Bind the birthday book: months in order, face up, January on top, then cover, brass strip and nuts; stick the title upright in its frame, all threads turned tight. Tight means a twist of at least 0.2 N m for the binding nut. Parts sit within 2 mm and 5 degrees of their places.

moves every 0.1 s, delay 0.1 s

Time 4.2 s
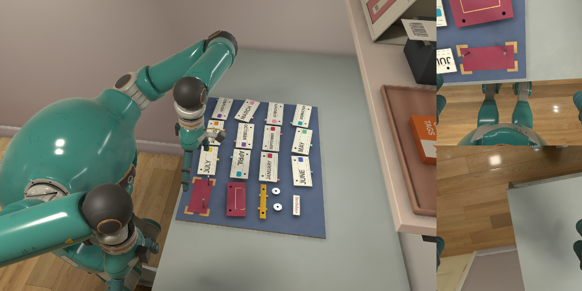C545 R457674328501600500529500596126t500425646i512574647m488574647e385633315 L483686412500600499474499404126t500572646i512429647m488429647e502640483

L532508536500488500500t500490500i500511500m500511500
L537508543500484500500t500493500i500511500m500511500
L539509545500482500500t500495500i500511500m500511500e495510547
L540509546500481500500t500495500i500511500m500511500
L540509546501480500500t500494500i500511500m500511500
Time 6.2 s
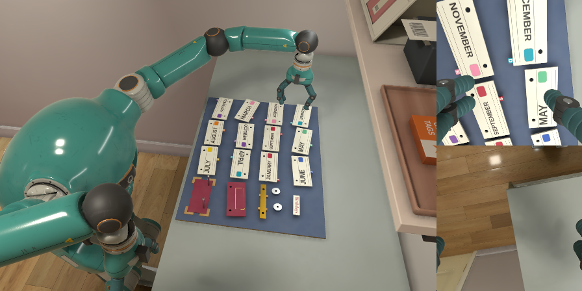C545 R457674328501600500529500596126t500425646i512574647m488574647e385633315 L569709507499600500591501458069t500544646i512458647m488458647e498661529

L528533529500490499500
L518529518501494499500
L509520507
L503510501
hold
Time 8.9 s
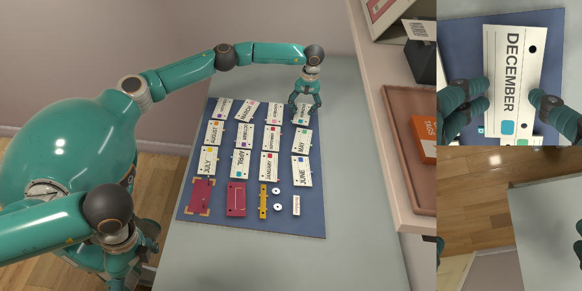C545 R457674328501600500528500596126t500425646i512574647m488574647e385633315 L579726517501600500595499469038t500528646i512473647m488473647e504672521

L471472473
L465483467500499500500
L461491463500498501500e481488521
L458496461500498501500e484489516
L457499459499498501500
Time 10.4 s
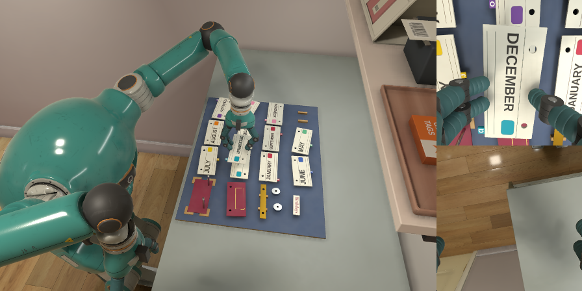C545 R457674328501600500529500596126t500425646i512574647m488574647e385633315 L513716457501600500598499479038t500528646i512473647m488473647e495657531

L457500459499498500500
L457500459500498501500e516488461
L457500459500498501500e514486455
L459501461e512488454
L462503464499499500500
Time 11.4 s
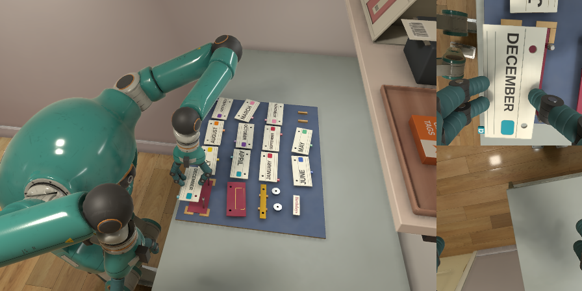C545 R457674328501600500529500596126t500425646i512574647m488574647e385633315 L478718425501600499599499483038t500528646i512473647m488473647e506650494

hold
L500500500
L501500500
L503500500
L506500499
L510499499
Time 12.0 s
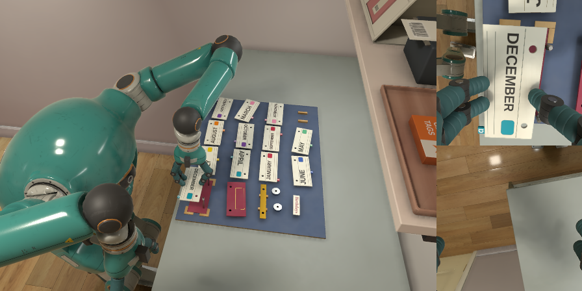C545 R457674328501600500529500596126t500425646i512574647m488574647e385633315 L479718425500600499599499483038t500528646i512473647m488473647e506650494

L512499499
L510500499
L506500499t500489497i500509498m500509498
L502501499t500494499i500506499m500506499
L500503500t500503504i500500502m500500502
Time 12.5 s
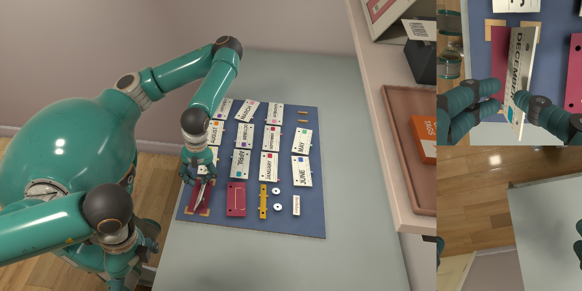C545 R457674328501600500528500596126t500425646i512574647m488574647e385633315 L483718424500600499599500483010t500512641i512485644m488485644e506651495

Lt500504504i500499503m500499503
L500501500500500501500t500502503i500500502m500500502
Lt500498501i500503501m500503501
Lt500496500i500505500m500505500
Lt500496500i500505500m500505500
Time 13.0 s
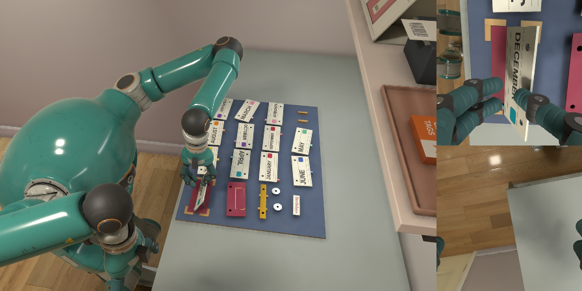C545 R457674328501600500528500596126t500425646i512574647m488574647e385633315 L483719424500600499599500483010t500513645i512486647m488486647e507652495

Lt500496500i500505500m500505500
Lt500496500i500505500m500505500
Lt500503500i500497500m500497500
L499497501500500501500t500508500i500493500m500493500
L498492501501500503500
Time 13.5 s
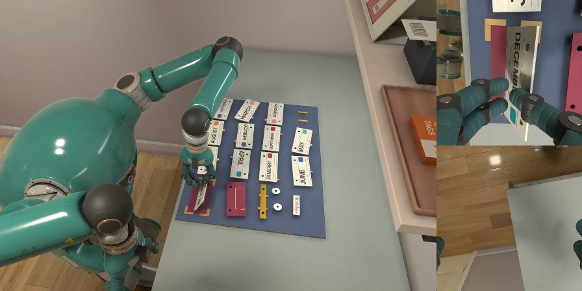C545 R457674328501600500529500596126t500425646i512574647m488574647e385633315 L483719424499600499599501483003t500510645i512490647m488490647e507652495

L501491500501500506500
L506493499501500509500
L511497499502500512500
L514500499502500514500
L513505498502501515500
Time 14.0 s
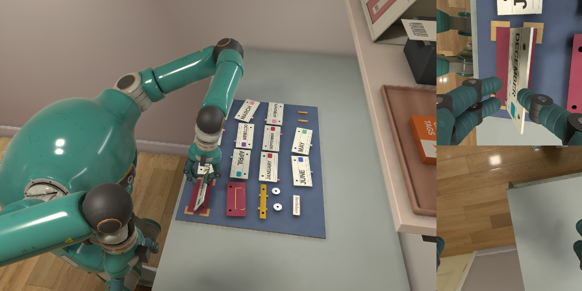C545 R457674328501600500529500596126t500425646i512574647m488574647e385633315 L485715424486599502598514484015t500517645i512484647m488484647e507654497

L511508498502501515500
L508510498503500515500
L505511499503500513500
L501511500502500510500
L498510501501500506500
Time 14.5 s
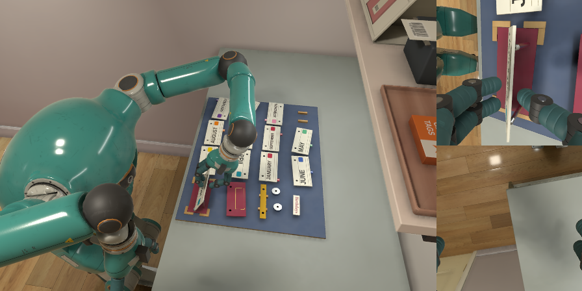C545 R457674328501600500528500596126t500425646i512574647m488574647e385633315 L490720423458591507589542485015t500517645i512484647m488484647e510663494

L498507501500500503500
L498504500
hold
hold
hold
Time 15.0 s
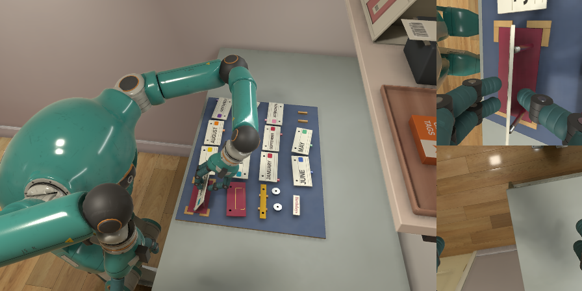C545 R457674328501600500528500596126t500425646i512574647m488574647e385633315 L489722424454589508587546485015t500517645i512484647m488484647e511666494

Lt500496500i500505500m500505500
hold
Lt500496500i500505500m500505500
Lt500496501i500505500m500506500
Lt500496500i500505500m500505500
Lt500495500i500505500m500506500
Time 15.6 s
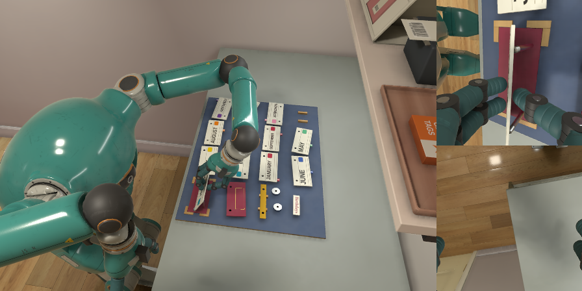C545 R457674328501600500529500596126t500425646i512574647m488574647e385633315 L489722424454589508587546485004t500512646i512490647m488491647e511666494

Lt500495500i500505500
Lt500497499i500502499m500503499
Lt500495497i500504497m500505497
Lt500492495i500507496m500507496
L498500501
L496499501t500491496m500507497
L494500501500500503500
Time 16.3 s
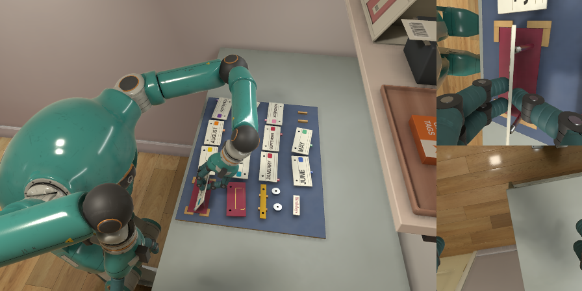C545 R457674328501600500528500596126t500425646i512574647m488574647e385633315 L489722424454589508587546485000t500509645i512493646m488493647e511666494

L492502501501500506500
L487503502502500509500
L484504502502500510500
L488505502501500510500
L494506501501500509500
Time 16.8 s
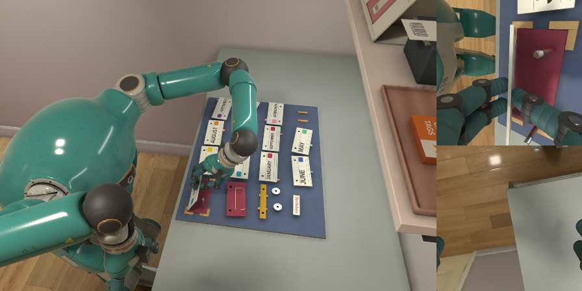C545 R457674328501600500528500596126t500425646i512574647m488574647e385633315 L482723425444583510581556486000t500509645i512493646m488493646e512669494

L498506500501500505500
L499504500501500502500
L499502500500500501500
hold
hold
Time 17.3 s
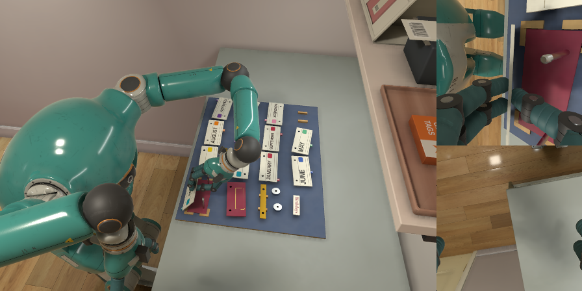C545 R457674328501600500528500596126t500425646i512574647m488574647e385633315 L481725425437577511576564487000t500509645i512493646m488493646e512673493

Lt500494498i500505498m500505498
Lt500498499i500502499m500502499
L500501500t500501500i500499500m500499500
Lt500502500i500498500m500498500
Lt500503500i500497500m500497500
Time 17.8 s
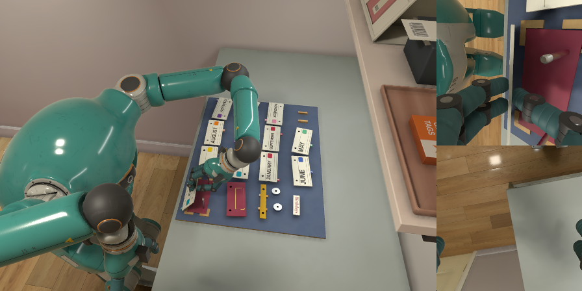C545 R457674328501600500528500596126t500425646i512574647m488574647e385633315 L481725425437577510576564487000t500510645i512492647m488493646e512673493

Lt500504500i500496500m500495500
Lt500512500i500488500m500487500
Lt500519500i500480500m500480500
Lt500525500i500477500m500477500
Lt500521500i500478500m500478500
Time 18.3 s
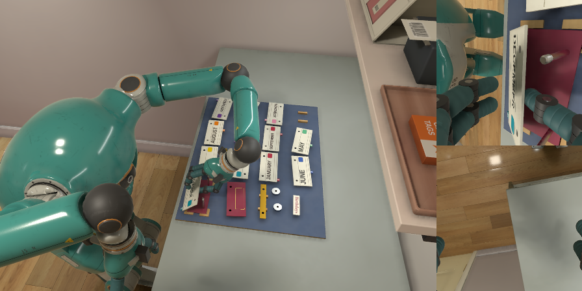C545 R457674328501600500529500596126t500425646i512574647m488574647e385633315 L481725425437577510576564487024t500522646i512481647m488481647e512673493

hold
hold
hold
Lt500501500
hold
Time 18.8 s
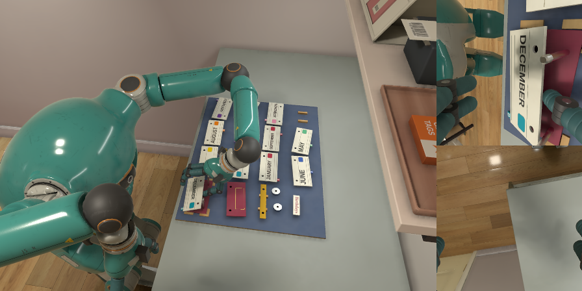C545 R457674328501600500529500596126t500425646i512574647m488574647e385633315 L481725425437577510576564487066t500542646i512460647m488460647e512673493

L501502500
L502504500
L502505500
L501506500t500502500
L501506500e500498498
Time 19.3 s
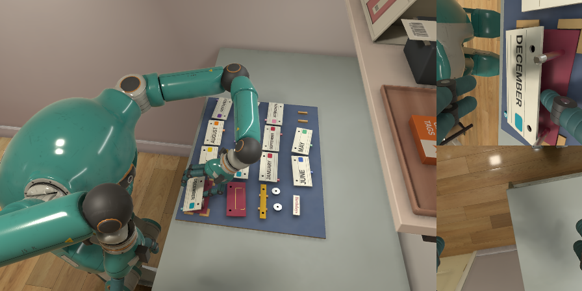C545 R457674328501600500529500596126t500425646i512574647m488574647e385633315 L481726425437577510576563487063t500540645i512460647m488460647e512673493

L501506500t500506501e500499499
L501505500500500499500t500508501
L501505500500500497500t500510501
L502503500500500495500t500512501
L503502499499500494500t500514501
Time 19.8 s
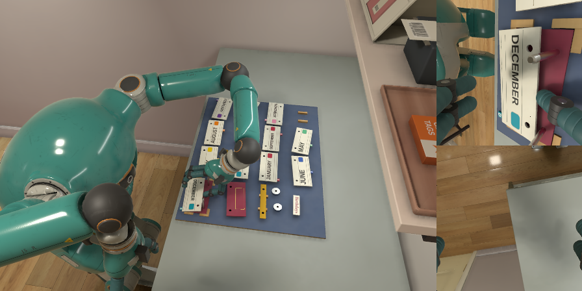C545 R457674328501600500528500596126t500425646i512574647m488574647e385633315 L482727425440580510579560486059t500536645i512460647m488460647e512672493

L503502499499500493500t500515501
L503502500499499491500t500515501
L501501501498499488500t500515500
L499500501498500485500t500514500
L496498501498500483500t500504500
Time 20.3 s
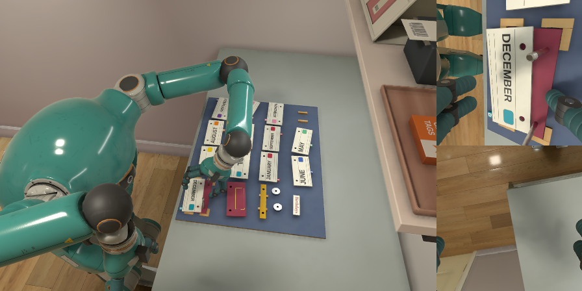C545 R457674328501600500529500596126t500425646i512574647m488574647e385633315 L483727425456589507588545485072t500549646i512460647m488459647e511668495

L493496501497500482500t500494500
L492496501497500482500t500491500
L492498501497500482500t500493500
L493500501497500484500t500496500
L494501500498500486500
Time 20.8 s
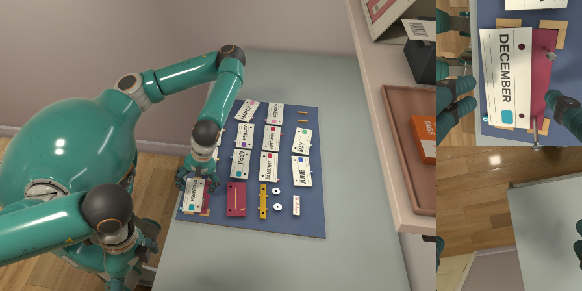C545 R457674328501600500529500596126t500425646i512574647m488574647e385633315 L481726425484599502597516483068t500544646i512460647m488459647e509658495

L496502500499500490500
L498502500499500494500
hold
hold
L498506500500496500500t500496500i500504500m500504500
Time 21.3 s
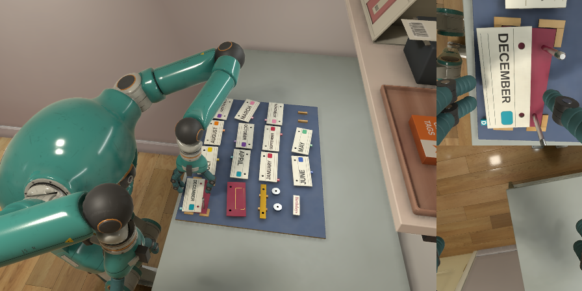C545 R457674328501600500529500596126t500425646i512574647m488574647e385633315 L479727425500600499599499483066t500543646i512460647m488459647e508655493

L496511500500493500500t500495500i500505500m500505500
L496511500500494500500t500495500i500505500m500505500
L498509500500496500500t500495500i500505500m500505500
L500506501t500495500i500505500m500505500e500500499
L500503501t500495500i500505500m500505500
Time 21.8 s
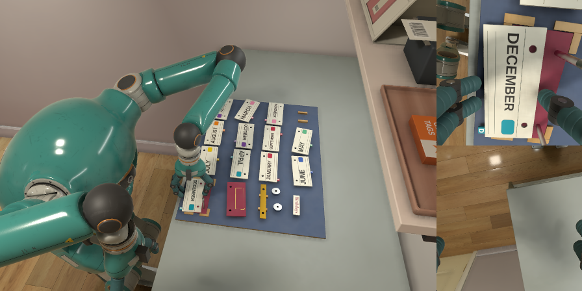C545 R457674328501600500529500596126t500425646i512574647m488574647e385633315 L478732425500600499600500492054t500537646i512465647m488465647e509657492

L500501500t500495500i500505500m500505500
Lt500495500i500505500m500505500
Lt500495500i500501500m500501500
Lt500494500m500499500
Lt500494500m500499500
Lt500494500
Lt500494500
L500501500t500494500
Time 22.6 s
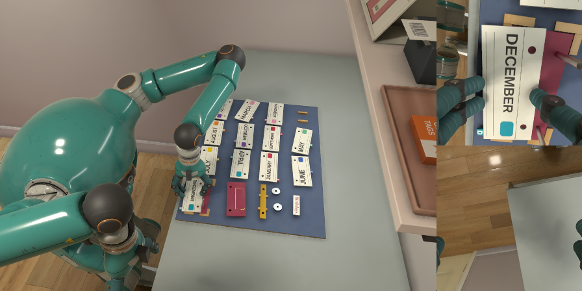C545 R457674328501600500528500596126t500425646i512574647m488574647e385633315 L478732425501600499600499492044t500529646i512468647m488468647e509656492

L500498500t500493500
L499495500t500493499
L499489500500502501500t500496498i500504499m500504499
L500482500500504501500t500492497i500508499m500509499
L500478501500505500500t500497500i500503500m500503500
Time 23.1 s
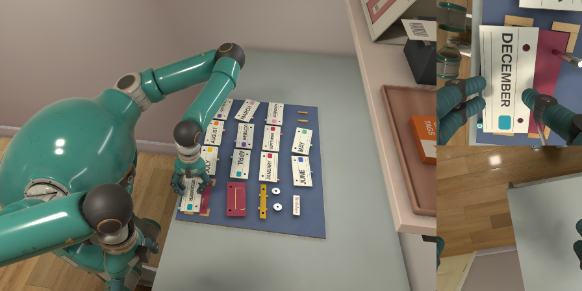C545 R457674328501600500528500596126t500425646i512574647m488574647e385633314 L478728425500600499599500490034t500521645i512470646m488470646e508655492

L499477501500505500500t500497501i500504500m500504500
L500480500500504500500t500498501i500504500m500504500
L501485500t500496500
L504491500t500496500i500504500m500504500
L508496499t500496500i500504500m500504500
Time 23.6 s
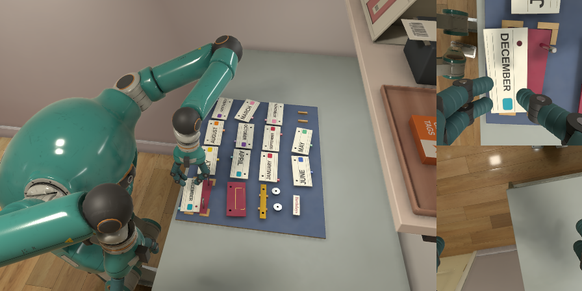C545 R457674328501600500529500596126t500425646i512574647m488574647e385633315 L478718425500600499599500483021t500515645i512477646m488477646e506650495

L510500499t500496500i500504500m500504500
L511501498t500496500i500504500m500504500
L508501498t500496500i500504500m500504500
L505501499t500496500i500504500m500504500
Lt500496500i500504500m500504500
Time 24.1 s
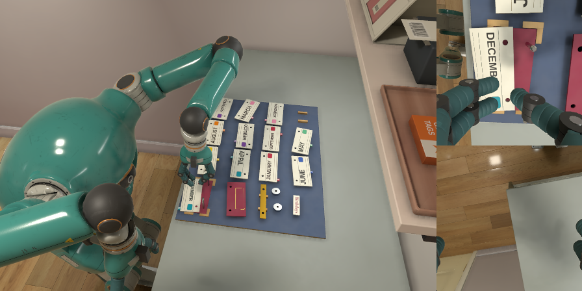C545 R457674328501600500529500596126t500425646i512574647m488574647e385633315 L482718425500600499599500484011t500510645i512482646m488482646e506651496

L501500500t500497500i500504500m500504500
Li500504500m500504500
Li500504500m500504500
Lt500510500i500499500m500499500
L499501500t500519500i500489500m500490500
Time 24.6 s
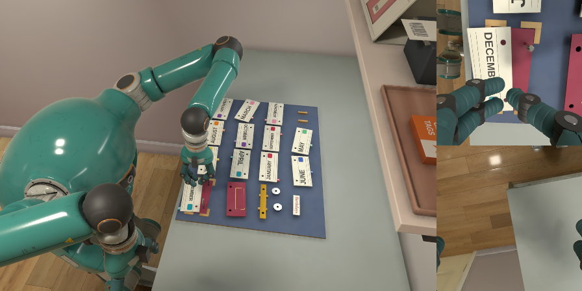C545 R457674328501600500528500596126t500425646i512574647m488574647e385633315 L483718425500600499599500484001t500506645i512488646m488488646e506651496

L498502500500499500500t500523500i500481500m500481500
L496503500t500524500i500478500m500478500e498495498
L495503501500498500500e498496497
L493503501i500491500m500491500
L492505501500498500500
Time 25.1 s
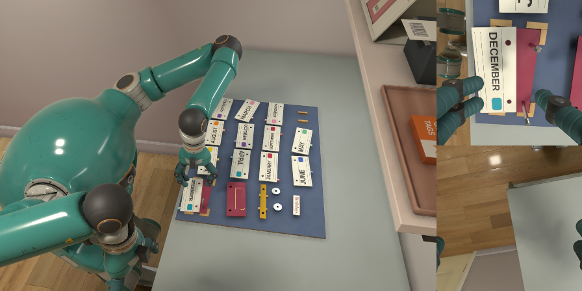C545 R457674328501600500528500596126t500425646i512574647m488574647e385633315 L481719425500600499599500486053t500536645i512465646m488465646e506650495

L492508500500498500500
L493510500500498500500
L493511501500497500500
L494511501
L496511500500498500500
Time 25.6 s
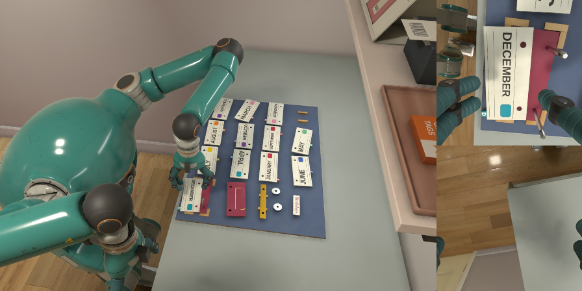C545 R457674328501600500529500596126t500425646i512574647m488574647e385633315 L477723425500600499599499490057t500538645i512464646m488464646e507652493

L498510500
L500508500500499500500
L500507500
L500505500
L500503500
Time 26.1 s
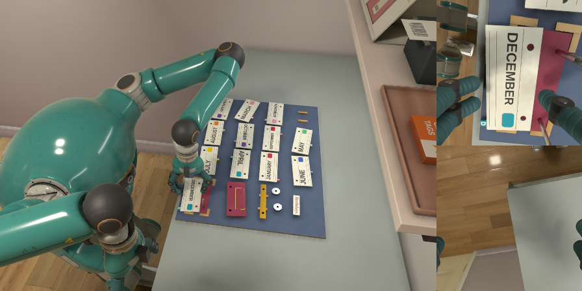C545 R457674328501600500529500596126t500425646i512574647m488574647e385633315 L476728425500600499600500492057t500538645i512464646m488463646e508654492

hold
L500501500
hold
hold
L500504501t500496500i500504500m500504500
L500508501500500501500t500495500i500505500m500505500
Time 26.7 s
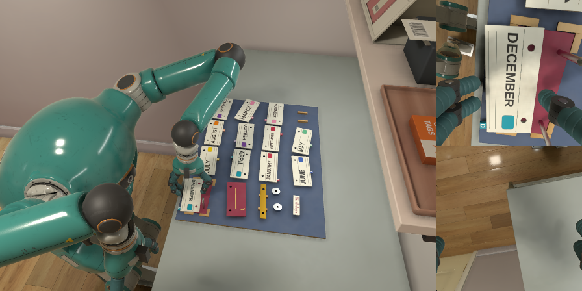C545 R457674328501600500528500596126t500425646i512574647m488574647e385633315 L476729425500600499600500492057t500538645i512464646m488464646e508655491

L500507501t500495500i500505500
L501503500t500495500i500505500m500505500
Lt500495500i500505500m500505500
Lt500495500i500505500m500505500
Lt500495500i500505500m500505500
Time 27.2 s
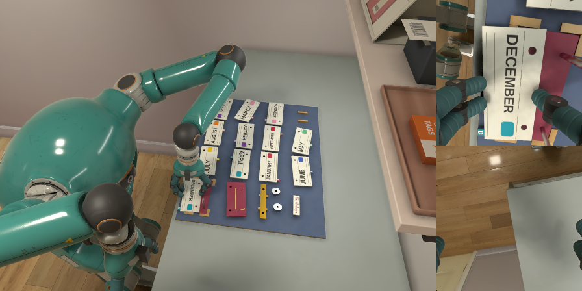C545 R457674328501600500528500596126t500425646i512574647m488574647e385633315 L476732426499600499600500492043t500531645i512470647m488470647e509656492

Lt500495500i500505500m500505500
L500501500t500495500i500505500m500505500
Lt500497499i500503499m500502499
Lt500492497i500506498m500506498
Lt500487496i500510497m500510497
Lt500486496
hold
L500500500
L500498500
L500495500
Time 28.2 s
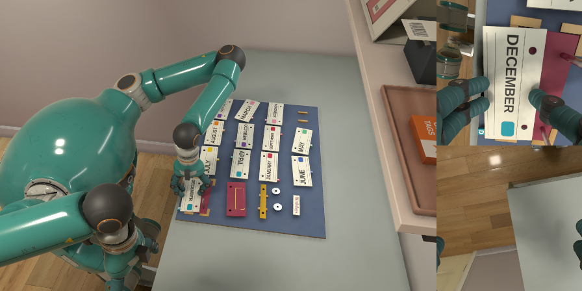C545 R457674328501600500529500596126t500425646i512574647m488574647e385633315 L476732426499600499600501492039t500528645i512472647m488473647e509656492

L501488500500502500500
L501482500500504500500
L502478500500505500500
L502477500500505500500e494487504
L502480500500504500500
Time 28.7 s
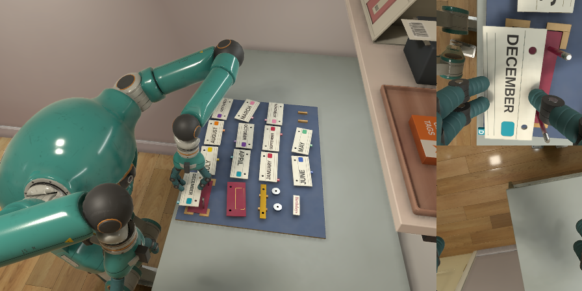C545 R457674328501600500529500596126t500425646i512574647m488574647e385633315 L477723426500600499599500486039t500528645i512472647m488473647e507653493

L503484500
L505491500501501500500
L508497499
L510500498
L510501499
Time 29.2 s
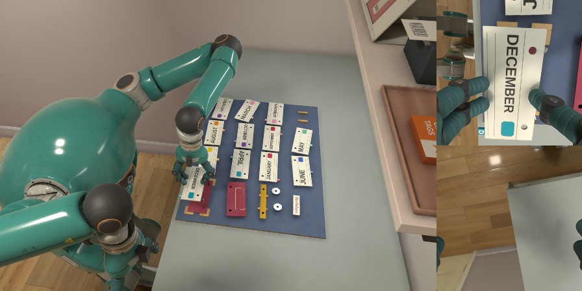C545 R457674328501600500529500596126t500425646i512574647m488574647e385633315 L480717425500600500599500483038t500528645i512472647m488473647e506650495

L508501499
L506501499
hold
hold
hold
L500502500
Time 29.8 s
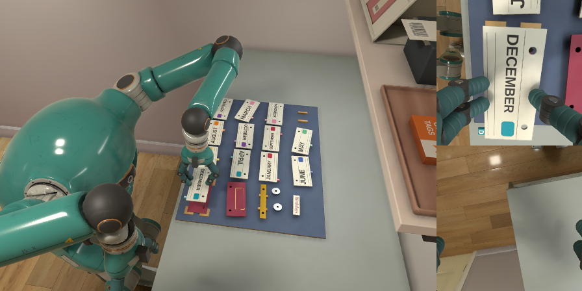C545 R457674328501600500529500596126t500425646i512574647m488574647e385633315 L483718425500600500599500483038t500528645i512472647m488473647e506651495

L500503500500500501500
L500504500
L500504500
L500505500
L500505500
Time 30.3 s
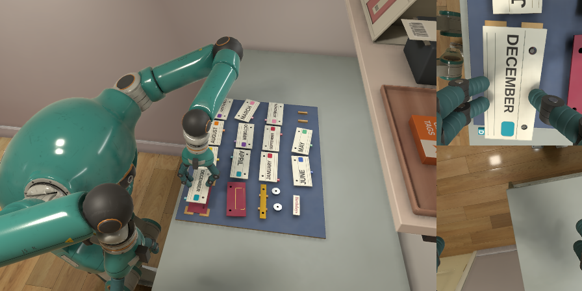C545 R457674328501600500529500596126t500425646i512574647m488574647e385633315 L483719425499600500599501483038t500528645i512472647m488473647e507652495

L500504500
hold
hold
hold
L500506500
L500512500
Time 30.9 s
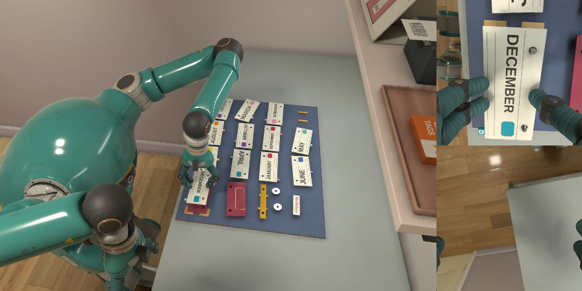C545 R457674328501600500529500596126t500425646i512574647m488574647e385633315 L483721425499600500599501483038t500528645i512472647m488473647e507653495

L500515500
L500515500
L500515500
L500513500
L500511500
